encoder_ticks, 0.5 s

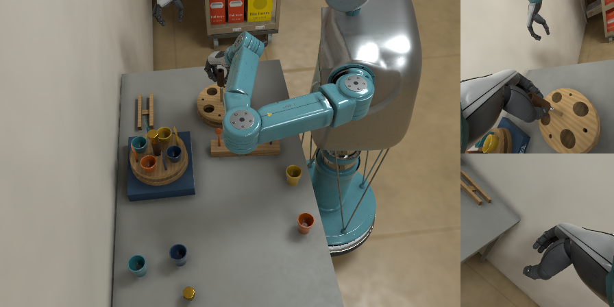R joints 87 38 -67 70 69 -65 10, 673 -255 137, -1 0 -100, 95 32 -1, 44, tips 15 17 125, 21 76 126, 5 76 125. L joints 98 32 -85 126 56 -79 70, 448 34 150, 3 -2 -100, -90 44 -4, 18, tips 16 -30 124, 20 -63 126, 4 -62 125. Torso joints 276. Base. Camera 273 1056 1170, 9 -58 -81, -99 -12 -2
3039,2483,1289,2839,2838,1304,2165,44,15,17,125,21,76,126,5,76,125,3161,2416,1076,3481,2680,1153,2846,18,16,-30,124,20,-63,126,4,-62,125,276,0,0,2048

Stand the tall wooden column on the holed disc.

3041,2484,1289,2841,2838,1302,2166,45,15,17,125,21,76,126,5,76,126,3148,2417,1047,3483,2647,1171,2860,3,16,-34,123,20,-60,125,4,-61,124,275,0,0,2048
